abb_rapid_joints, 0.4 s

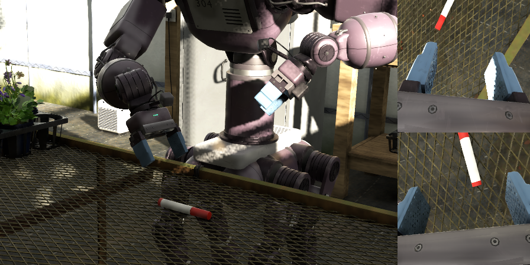R joints 81 7 -39 63 -127 66 -33, 732 195 735, 9 58 -81, 99 -13 1, 94. L joints 0 81 13 130 -103 37 -42, 557 350 847, 53 -47 -71, -85 -33 -41, 60. Torso joints 112. Camera 1857 1075 1157, -79 -55 -25, -58 82 2
T_ROB_R: MoveAbsJ [80.7,7.2,-39.0,62.8,-126.6,66.0,-33.0], vmax, fine, tool0;
T_ROB_R: g_MoveTo 94.0;
T_ROB_L: MoveAbsJ [-0.2,80.9,13.2,129.9,-102.7,37.3,-42.2], vmax, fine, tool0;
T_ROB_L: g_MoveTo 60.0;
Set_torso [111.5];

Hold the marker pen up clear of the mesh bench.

T_ROB_R: MoveAbsJ [84.8,3.0,-38.1,49.6,-119.7,63.4,-47.6], vmax, fine, tool0;
T_ROB_L: MoveAbsJ [12.8,85.4,1.1,126.6,-99.1,41.0,-43.3], vmax, fine, tool0;
